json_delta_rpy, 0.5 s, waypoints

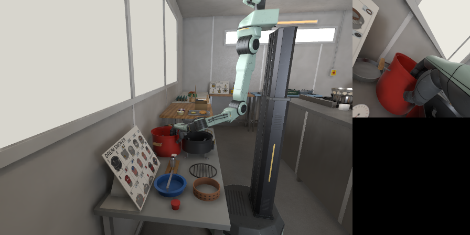R 534 155 134, 36 -28 -89, 71 -54 46, 39, tips 19 27 149, 27 86 150, 6 85 150, -16 86 145. Base. Camera 284 1312 597, 20 -95 -25, -98 -20 0

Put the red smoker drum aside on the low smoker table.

{"arm": {"position": {"x": 0.1, "y": 0.2, "z": -11.6}, "rotation": {"roll": 0.2, "pitch": 0.1, "yaw": 0.1}, "grip": 0.24, "thumb": {"thumb_x": 0.4, "thumb_y": 6.9, "thumb_z": -0.2}, "index": {"index_x": 0.0, "index_y": -6.5, "index_z": 0.0}, "middle": {"middle_x": 0.0, "middle_y": -6.3, "middle_z": 0.0}, "ring": {"ring_x": 0.0, "ring_y": -5.2, "ring_z": 0.0}}}
